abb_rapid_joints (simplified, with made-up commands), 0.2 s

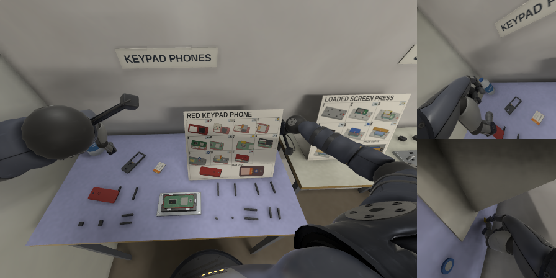R joints 21 63 -34 83 105 -38 -99, 565 -408 12, 54 -12 -83, 29 96 5, 0, tips 33 78 94, 28 113 120, 5 40 64, -10 38 59, -22 37 54. L joints 85 39 -74 134 44 -115 102, 480 141 284, 25 0 -97, -89 -39 -23, 28, tips 16 -17 107, 16 -77 108, 6 -44 74, -10 -40 66, -22 -39 59. Torso joints 698. Base. Head -19 49. Camera 124 -25 608, 62 -21 -75, -32 -95 0
T_ROB_R: MoveAbsJ [20.6,62.8,-33.7,82.7,105.3,-37.8,-99.3], v10, fine, tool0;
T_ROB_R: g_MoveTo 0.0;
T_ROB_R: Set_thumb [32.8,77.9,94.5];
T_ROB_R: Set_index [28.1,112.5,120.2];
T_ROB_R: Set_middle [5.1,40.5,64.4];
T_ROB_R: Set_ring [-10.1,38.0,58.5];
T_ROB_R: Set_little [-22.2,37.3,54.3];
T_ROB_L: MoveAbsJ [84.8,39.0,-73.7,133.8,44.4,-114.7,102.0], v10, fine, tool0;
T_ROB_L: g_MoveTo 27.8;
T_ROB_L: Set_thumb [16.0,-17.3,106.8];
T_ROB_L: Set_index [16.1,-76.7,107.8];
T_ROB_L: Set_middle [6.3,-43.6,74.1];
T_ROB_L: Set_ring [-10.0,-40.2,65.6];
T_ROB_L: Set_little [-21.7,-39.4,59.4];
Set_torso [697.8];
Set_base [0.0,0.0,0.0];
Set_head [-18.9,48.7];

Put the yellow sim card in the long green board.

T_ROB_R: MoveAbsJ [18.6,64.6,-32.8,83.2,107.1,-37.5,-97.9], v100, fine, tool0;
T_ROB_R: Set_thumb [33.1,78.2,94.4];
T_ROB_R: Set_index [30.1,109.5,120.8];
T_ROB_R: Set_middle [5.2,40.1,64.9];
T_ROB_R: Set_ring [-10.2,38.1,58.4];
T_ROB_R: Set_little [-22.0,37.3,54.2];
T_ROB_L: MoveAbsJ [84.9,39.0,-73.7,133.7,44.4,-114.7,102.0], v10, fine, tool0;
T_ROB_L: g_MoveTo 28.0;
T_ROB_L: Set_thumb [16.5,-16.9,106.7];
T_ROB_L: Set_index [15.9,-76.4,107.9];
T_ROB_L: Set_middle [6.3,-43.7,74.2];
T_ROB_L: Set_ring [-10.0,-40.2,65.8];
T_ROB_L: Set_little [-21.5,-39.4,59.5];
Set_head [-18.8,48.7];
